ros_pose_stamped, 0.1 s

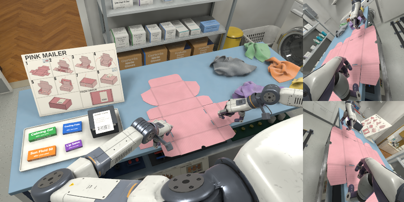R 455 -233 33, 3 4 -100, 54 84 5, 27, tips 16 17 106, 16 76 107, 6 43 74, -10 40 66, -21 39 60. L 456 101 32, 3 -4 -100, -53 85 -5, 28, tips 16 -17 106, 16 -76 107, 6 -44 74, -10 -41 66, -21 -39 60. Base. Camera -1 325 833, 64 -23 -74, -33 -94 1
right_pose: {position: {x: 0.4546, y: -0.2332, z: 0.0332}, orientation: {x: 0.281, y: 0.959, z: 0.025, w: 0.010}}
right_gripper: {position: 0.0274}
right_thumb: {thumb_x: 0.0164, thumb_y: 0.0174, thumb_z: 0.1064}
right_index: {index_x: 0.0162, index_y: 0.0761, index_z: 0.1072}
right_middle: {middle_x: 0.0061, middle_y: 0.0434, middle_z: 0.0744}
right_ring: {ring_x: -0.0096, ring_y: 0.0404, ring_z: 0.0660}
right_little: {little_x: -0.0212, little_y: 0.0394, little_z: 0.0597}
left_pose: {position: {x: 0.4558, y: 0.1007, z: 0.0322}, orientation: {x: -0.274, y: 0.961, z: -0.025, w: 0.011}}
left_gripper: {position: 0.0278}
left_thumb: {thumb_x: 0.0159, thumb_y: -0.0171, thumb_z: 0.1065}
left_index: {index_x: 0.0161, index_y: -0.0764, index_z: 0.1075}
left_middle: {middle_x: 0.0061, middle_y: -0.0436, middle_z: 0.0740}
left_ring: {ring_x: -0.0098, ring_y: -0.0405, ring_z: 0.0658}
left_little: {little_x: -0.0213, little_y: -0.0394, little_z: 0.0597}
base: {forward: 0.0000, left: 0.0000, turn_left: 0.000}

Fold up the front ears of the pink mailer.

right_pose: {position: {x: 0.4501, y: -0.2319, z: 0.0232}, orientation: {x: 0.254, y: 0.967, z: 0.027, w: 0.007}}
right_gripper: {position: 0.0272}
right_thumb: {thumb_x: 0.0165, thumb_y: 0.0169, thumb_z: 0.1062}
right_index: {index_x: 0.0166, index_y: 0.0768, index_z: 0.1073}
right_middle: {middle_x: 0.0061, middle_y: 0.0435, middle_z: 0.0742}
right_ring: {ring_x: -0.0096, ring_y: 0.0402, ring_z: 0.0654}
right_little: {little_x: -0.0210, little_y: 0.0394, little_z: 0.0597}
left_pose: {position: {x: 0.4516, y: 0.0996, z: 0.0228}, orientation: {x: -0.247, y: 0.969, z: -0.026, w: 0.010}}
left_gripper: {position: 0.0275}
left_thumb: {thumb_x: 0.0158, thumb_y: -0.0168, thumb_z: 0.1063}
left_index: {index_x: 0.0157, index_y: -0.0766, index_z: 0.1075}
left_middle: {middle_x: 0.0061, middle_y: -0.0436, middle_z: 0.0741}
left_ring: {ring_x: -0.0098, ring_y: -0.0406, ring_z: 0.0659}
left_little: {little_x: -0.0211, little_y: -0.0394, little_z: 0.0598}
base: {forward: 0.0000, left: -0.0001, turn_left: 0.000}
